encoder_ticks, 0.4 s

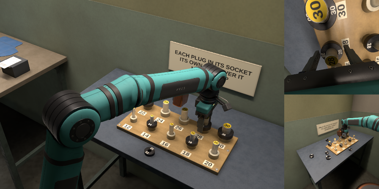R joints 22 12 91 0 76 -109, 727 -272 35, 1 0 -100, -100 6 -1, 70. Camera -194 -516 830, 71 41 -58, 50 -86 0
2301,2187,3082,2049,2917,809,70

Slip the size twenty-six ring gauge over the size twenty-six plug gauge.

2284,2189,3013,2050,2984,832,70
